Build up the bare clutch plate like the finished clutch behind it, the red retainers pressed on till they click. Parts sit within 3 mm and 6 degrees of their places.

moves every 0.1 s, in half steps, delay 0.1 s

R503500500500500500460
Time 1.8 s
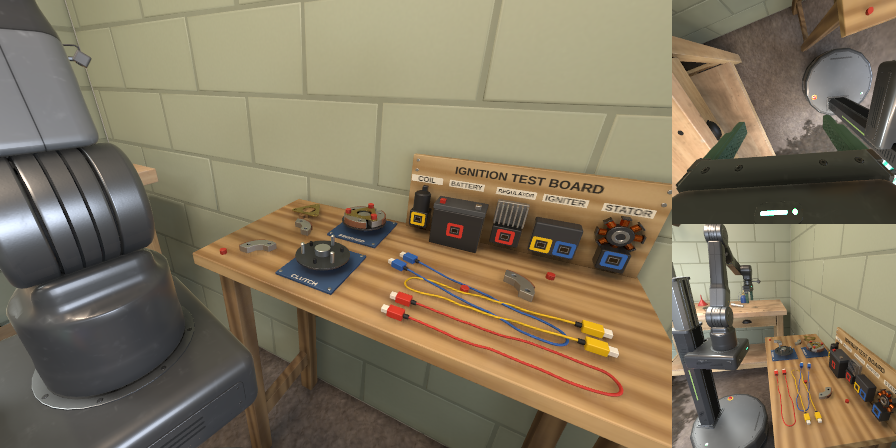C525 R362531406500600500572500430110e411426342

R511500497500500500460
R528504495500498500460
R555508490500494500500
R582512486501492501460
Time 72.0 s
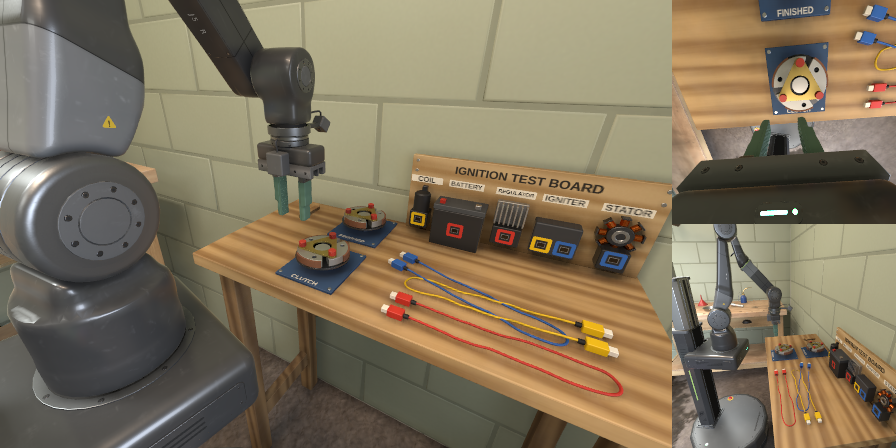C525 R481555380500600501586500449060e443422337

R494484491500500500540
R497490494499500501540
R500494497499500501529
hold
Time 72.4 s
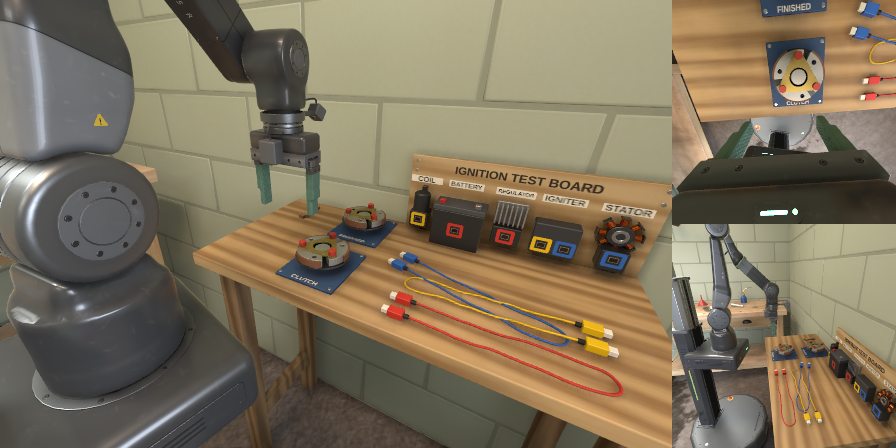C525 R480552378500600500586500449102e441422334

R499498499
R499500499
hold
hold
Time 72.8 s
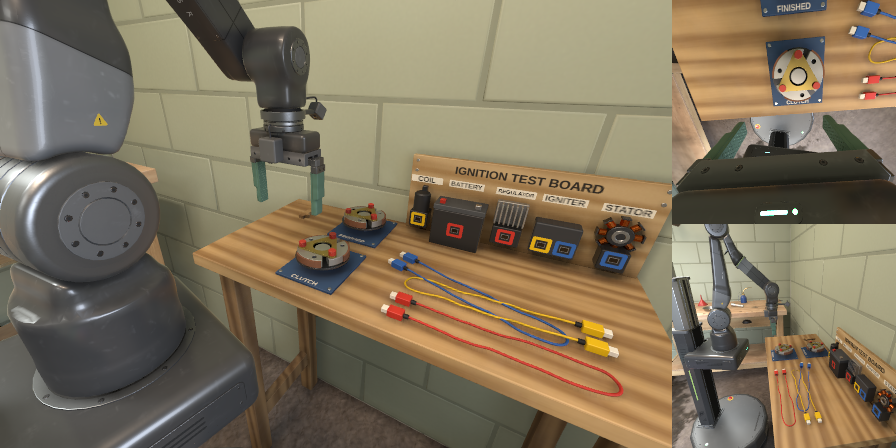C525 R480552378500600500586500449110e441422333

hold
hold
hold
hold
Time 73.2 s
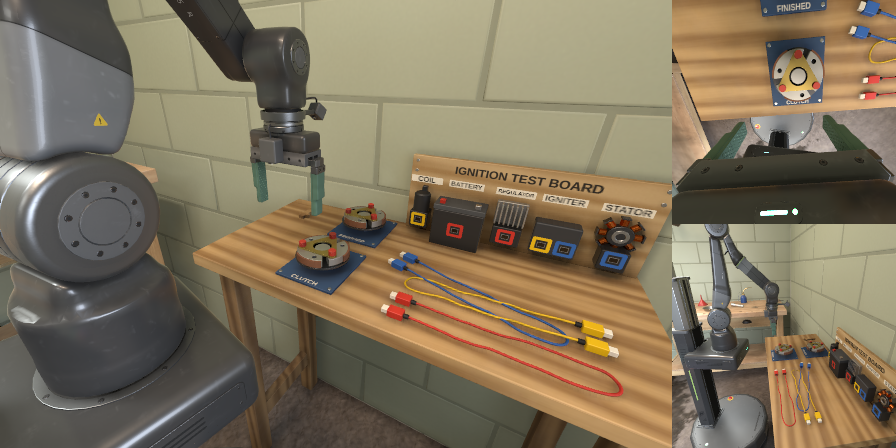C525 R480552378500600500586500449110e441422333

hold
hold
hold
hold
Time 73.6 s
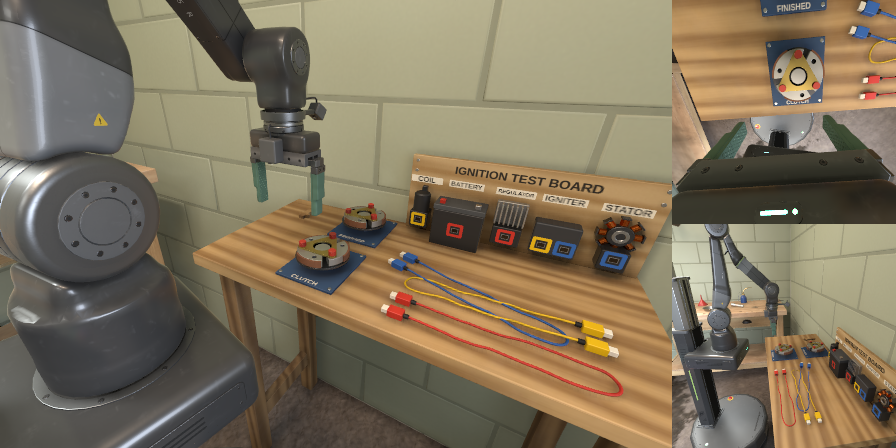C525 R480552378500600500586500449110e441422333

done
